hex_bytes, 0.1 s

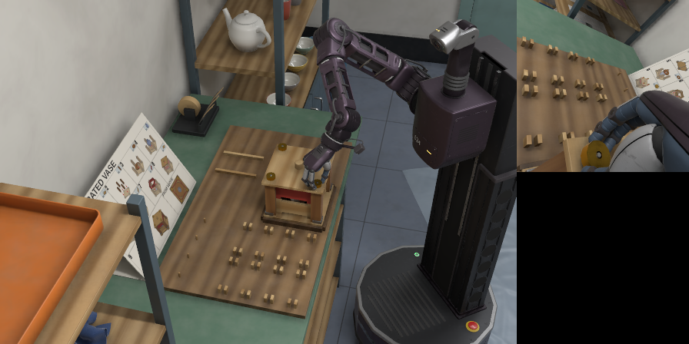R 116 1280 1373, 0 100 1, -87 0 -50, 19, tips 13 23 104, 21 54 106, 5 55 105, -9 34 48, -18 34 44. Base. Camera 1468, -3 67 74, 100 4 0

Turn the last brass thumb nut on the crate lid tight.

80080080080C802A9DF178008008008008008008008008008008008007FC80D7F4800800800
